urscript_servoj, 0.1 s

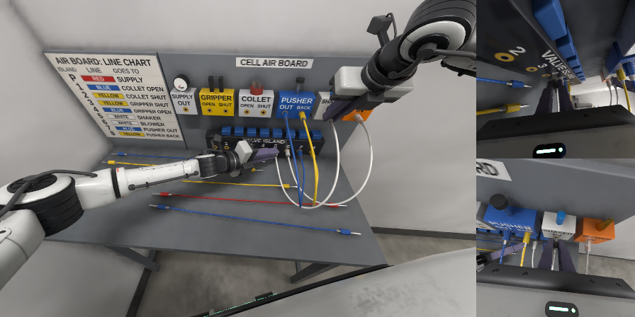R joints 124 75 -107 123 -103 85 -115, 480 -368 227, 51 -15 -85, -30 -95 -1, 13. L joints 72 7 -102 74 23 3 130, 523 -237 66, 27 -92 -29, -10 -32 94, 13. Torso joints 336. Base. Head -13 47. Camera 148 -19 485, 66 -16 -73, -23 -97 0
servoj([2.1728, 1.3019, -1.8643, 2.1405, -1.7892, 1.4811, -2.0142]) # right
rq_move(229) # right
servoj([1.2500, 0.1307, -1.7804, 1.2993, 0.4095, 0.0473, 2.2775]) # left
rq_move(228) # left
set_torso([0.336])
set_base([0.000, 0.000, 0.0000])
set_head([-0.2313, 0.8220])

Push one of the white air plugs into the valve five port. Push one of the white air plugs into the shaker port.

servoj([2.1921, 1.2955, -1.8901, 2.1336, -1.7882, 1.4710, -2.0157]) # right
rq_move(255) # right
servoj([1.2508, 0.1328, -1.7809, 1.3009, 0.4107, 0.0455, 2.2785]) # left
rq_move(255) # left
set_base([0.000, 0.000, -0.0003])
